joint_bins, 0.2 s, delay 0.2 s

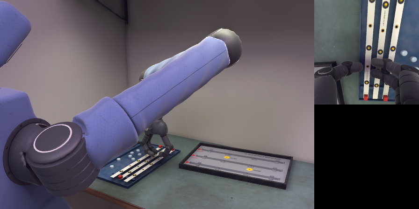R joints 115 27 -121 104 -67 17 83, 761 -118 43, 0 -1 -100, 15 99 -1, 19, tips 0 -21 159, 15 20 160, -15 20 160. Torso joints 539. Base. Camera -411 -719 635, 86 44 -26, 44 -90 -3

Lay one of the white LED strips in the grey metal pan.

125 128 128 129 129 125 130 31 128 128 128 128 128 128 128 128 128 128 128 128 128
